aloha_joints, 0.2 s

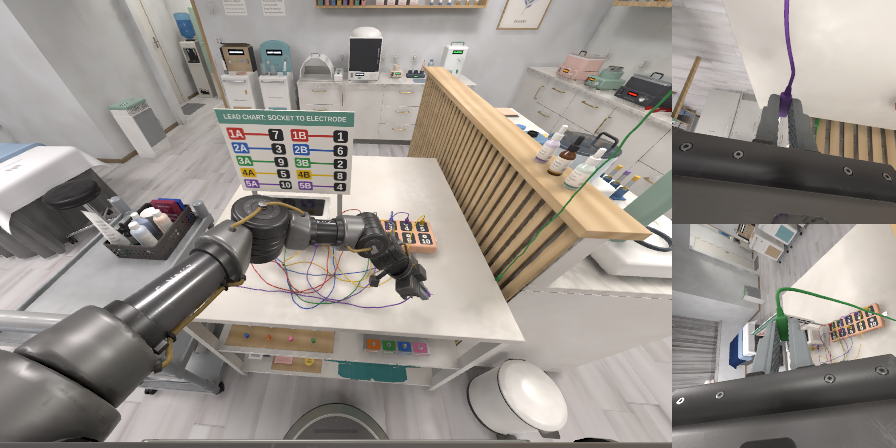R joints 168 63 -108 71 -84 34 -42, 469 -504 763, 80 45 -40, 3 -70 -72, 12. L joints 77 -14 -107 68 -34 7 72, 447 -253 93, -12 -63 -77, 98 -19 0, 12. Torso joints 853. Base. Head 0 45. Camera 131 -2 691, 71 0 -71, 0 -100 0
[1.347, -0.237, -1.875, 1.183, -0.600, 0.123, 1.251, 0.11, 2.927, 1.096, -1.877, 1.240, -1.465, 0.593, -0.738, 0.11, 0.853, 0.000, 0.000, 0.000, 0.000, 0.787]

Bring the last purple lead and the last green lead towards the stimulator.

[1.265, -0.300, -1.930, 1.039, -0.554, 0.148, 1.188, 0.00, 2.926, 1.097, -1.875, 1.247, -1.463, 0.591, -0.732, 0.00, 0.853, 0.000, 0.000, 0.000, 0.002, 0.786]
